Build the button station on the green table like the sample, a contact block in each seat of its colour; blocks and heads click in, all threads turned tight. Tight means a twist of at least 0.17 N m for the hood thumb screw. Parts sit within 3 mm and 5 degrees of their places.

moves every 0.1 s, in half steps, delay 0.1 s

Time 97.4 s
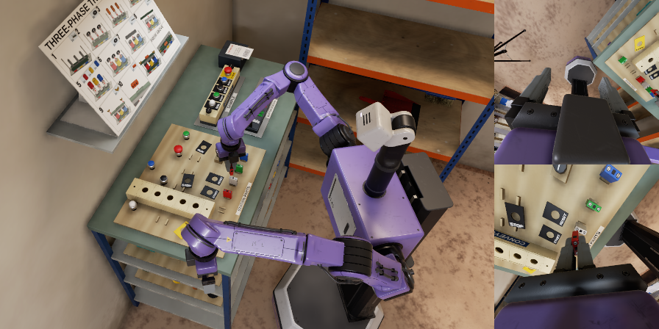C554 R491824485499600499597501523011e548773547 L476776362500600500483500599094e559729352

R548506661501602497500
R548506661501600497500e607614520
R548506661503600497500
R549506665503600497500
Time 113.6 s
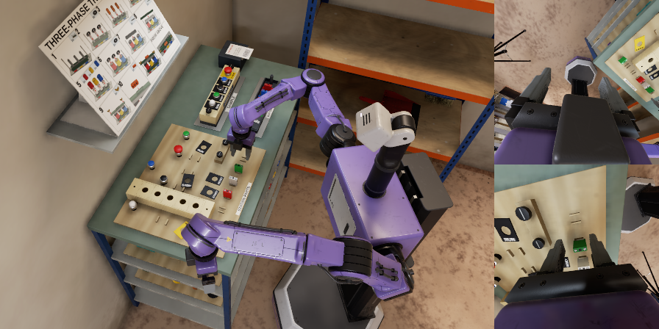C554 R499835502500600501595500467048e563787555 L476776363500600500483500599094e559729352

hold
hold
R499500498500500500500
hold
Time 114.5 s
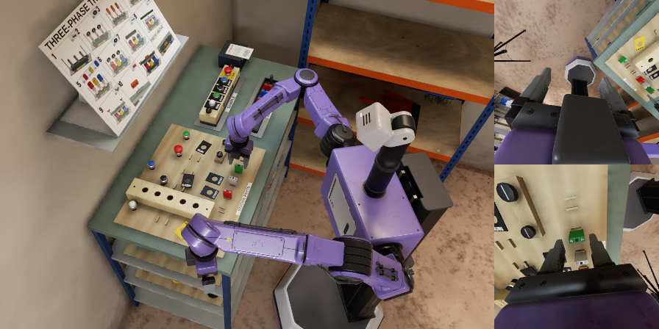C554 R497838496500600500595500468048e559786553 L476775363500600500483500599094e559729352

R500540500
R499532498
R499520498
hold
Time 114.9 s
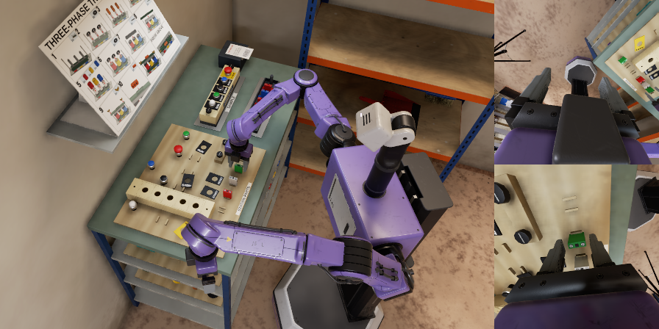C554 R497843496500600500594500467048e559787553 L476775363500600500483500599094e559729352

hold
hold
R501500502500500500472
hold
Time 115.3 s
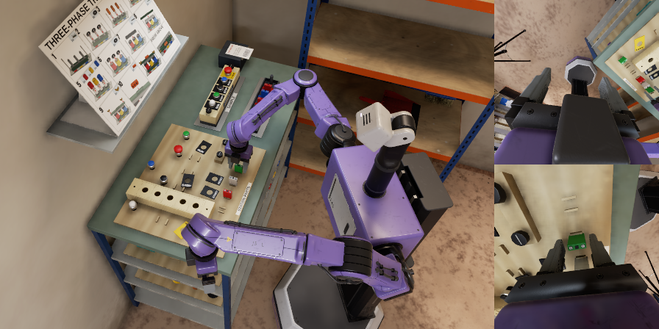C554 R497844496500600500594500467048e558787553 L476775363500600500483500599094e559729352

hold
hold
R502496499
R502474499
R502450506
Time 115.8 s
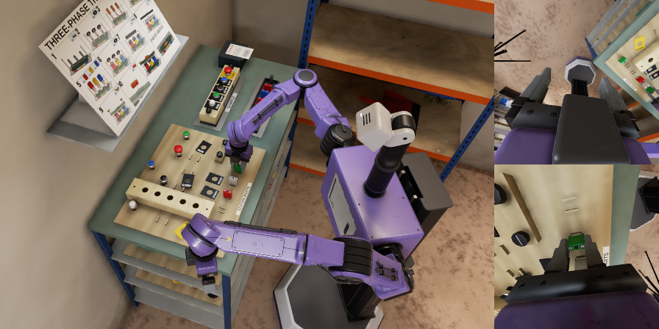C554 R497844496500600500594500467031e559787553 L476775363500600500483500599094e559729352

R510438541
R520442582
R531454620
R537464642
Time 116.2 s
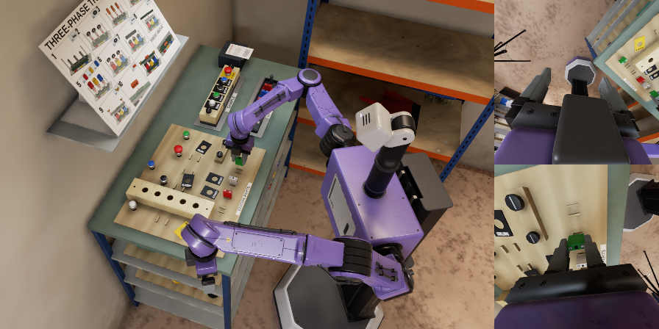C554 R498835502499600500594501467031e564787555 L476776362500600500483500599094e559729352

R538468652
R539472654501502497500
R539472654
R539474654
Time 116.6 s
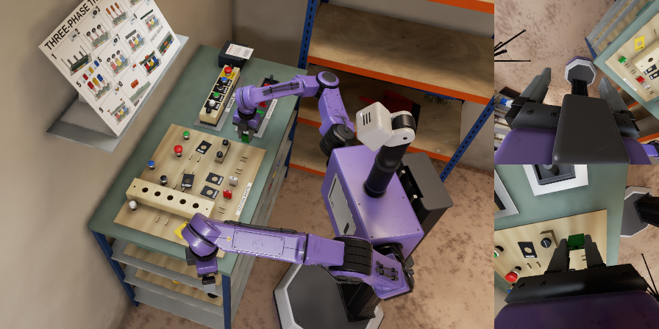C554 R505829526499600499594500467031e581793556 L476775363500600500483500599094e559729352

R539474654
R539480654
R539494649
R537512642
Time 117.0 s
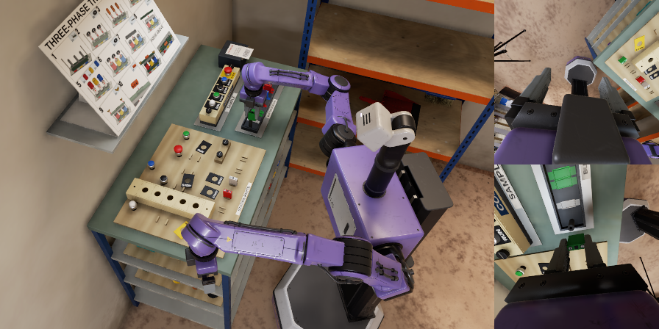C554 R511825551500600499594500466031e591796555 L476775363500600500483500599094e559729352

R531536619
R523556590
R515564556
R509562531
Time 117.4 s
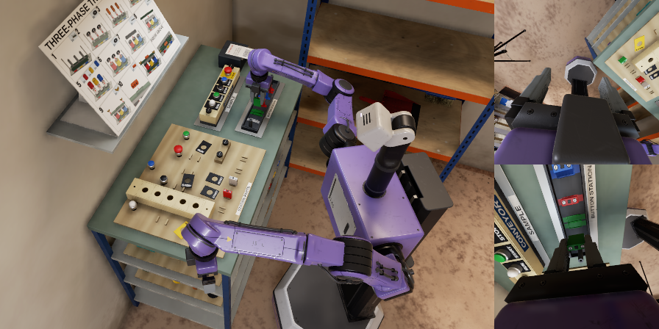C554 R517829572500600499594499466031e594800554 L476775363500600500483500599094e559729352

R505546513
R502530506
hold
hold
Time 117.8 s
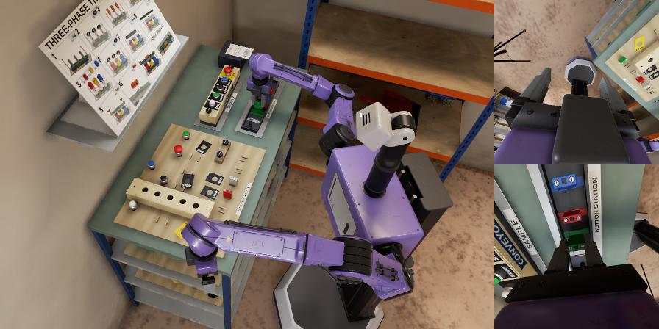C554 R518838576501600500594500466031e596804553 L476775363500600500483500599094e559729352

R500502500
hold
hold
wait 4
R500512500
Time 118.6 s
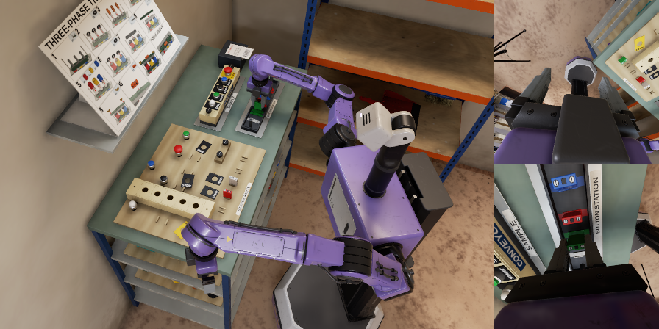C554 R518839576500600500594500466031e596805553 L476775363500600500483500599094e559729352

R499524498
R499528498
R500522500
R501518502
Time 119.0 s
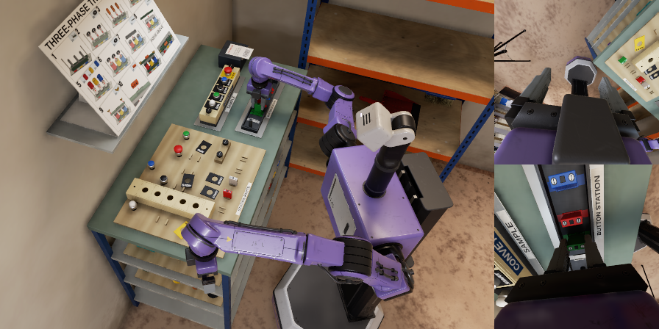C554 R518842576501600500594500466031e596806552 L476775363500600500483500599094e559729352

R501518502
R501524504
R502530506497502499500
R500530506497502497500
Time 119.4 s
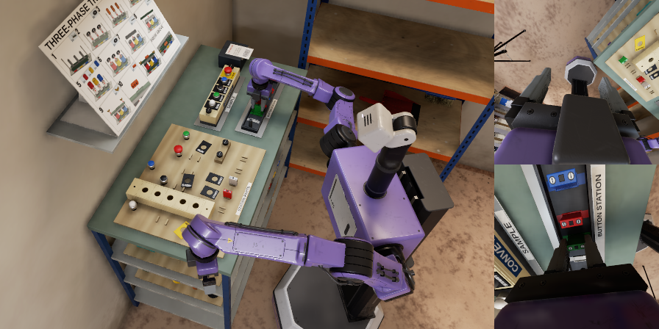C554 R518843576499600501594501466031e596807552 L477775362500600500483500599094e559729352

R500528506
R501516504
R501504502499500498500
R500502500
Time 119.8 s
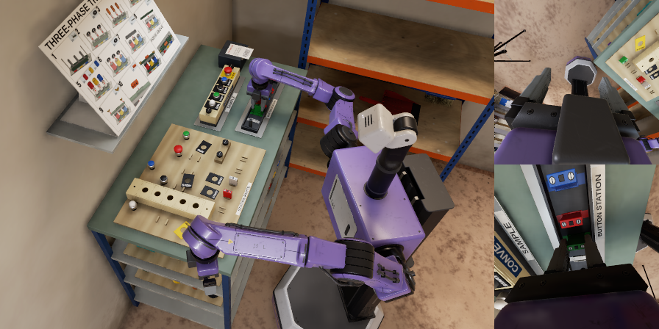C554 R518843576500600500594500466031e596807552 L477776362500600500483500599094e559729352

Re499506498
hold
hold
hold
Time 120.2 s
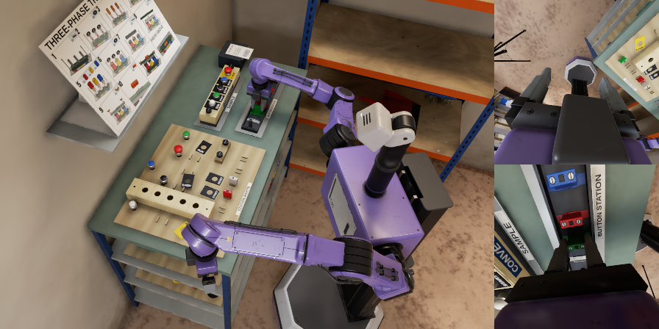C554 R518843576500600500594500466031e596807552 L477775363500600500483500599094e559729352

hold
R500502500500500500517
hold
hold
hold
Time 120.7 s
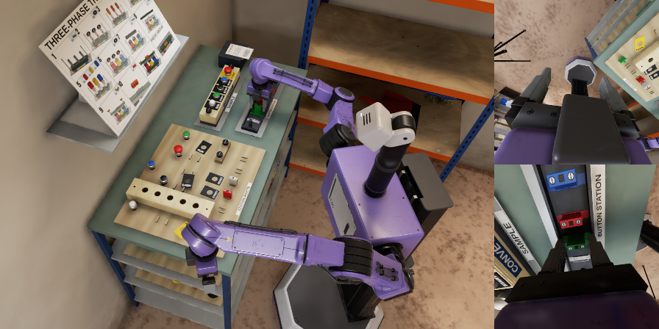C554 R518844576500600500594500466048e596808552 L476775363500600500483500599094e559729352

R501484496
R499460490
R491436469
R483424434
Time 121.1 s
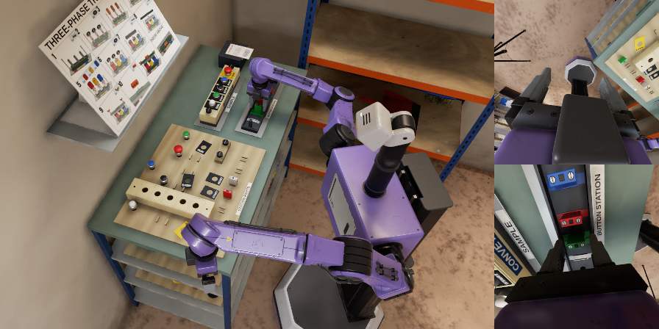C554 R518842575500600500594500466048e596807552 L476775363500600500483500599094e559729352

R473432397
R466454366
R460478349
R459496340
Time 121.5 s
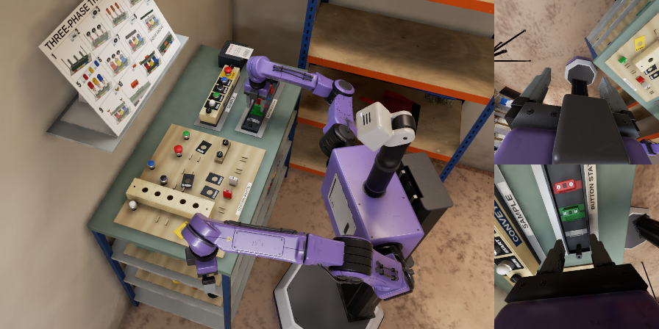C554 R514830561499600501594501466048e594799554 L476775363500600500483500599094e559729352

R459506339
R458512337
R458512337
R458512337
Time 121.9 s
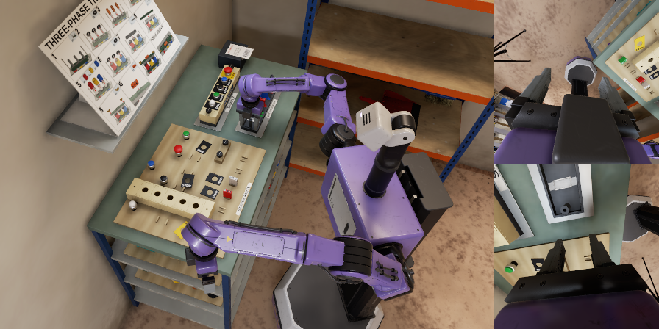C554 R506830535500600501594500466048e585794556 L476775363500600500483500599094e559729352

R458512337
R458514337
R460516342
R464518354
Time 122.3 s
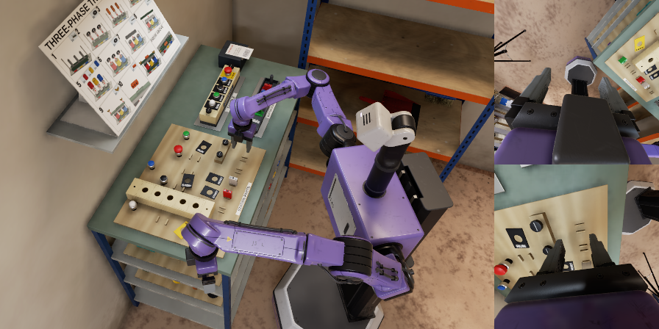C554 R499832508500600501594500466048e567788555 L476775363500600500483500599094e559729352

R469522375
R475526405
R483524438
R491516467
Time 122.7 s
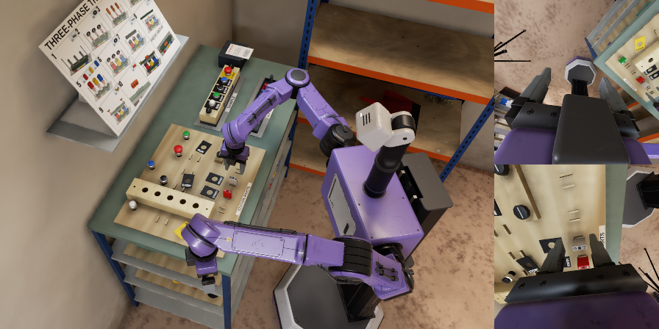C554 R493836486500600501594500466048e548783549 L476776362500600500483500599094e559729352

hold
hold
hold
hold
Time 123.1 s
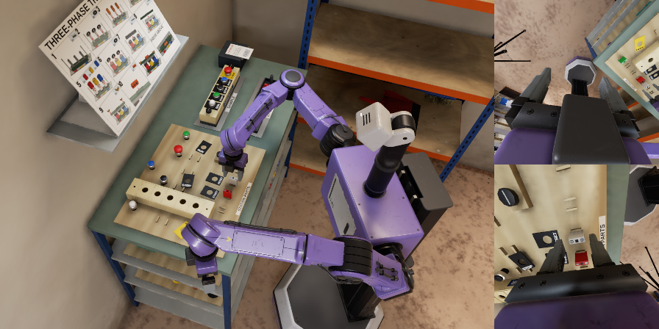C554 R492838482500600500594500466048e545782547 L476775363500600500483500599094e559729352

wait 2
R500516500500498500500
R500530500
R500538500
R500532500
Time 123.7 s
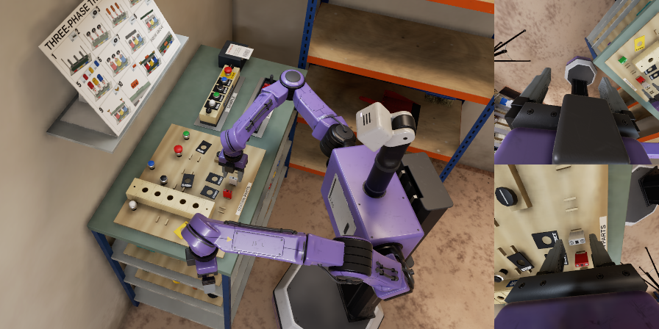C554 R492840482500600500594500467048e545783547 L476775363500600500483500599094e559729352

R502520499
hold
hold
hold
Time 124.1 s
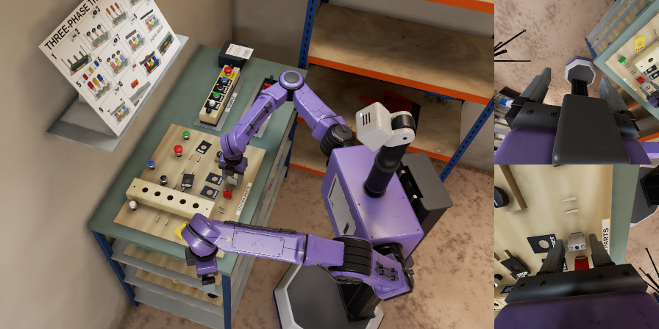C554 R492844482500600500594500467048e545783547 L476775363500600500483500599094e559729352

R500500500
hold
R500500500498500501472
hold
hold
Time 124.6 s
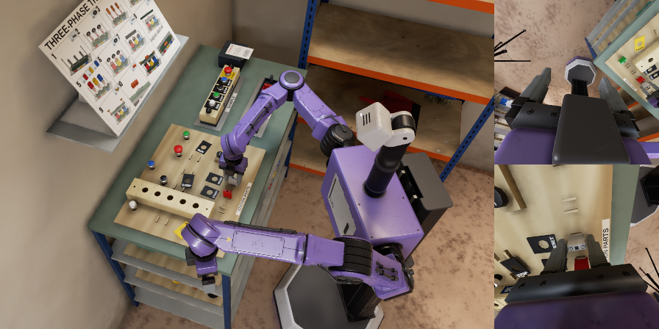C554 R492844482500600500594500467031e545783547 L476775363500600500483500599094e559729352

R500500500
R500486500
R501460502
R506436523
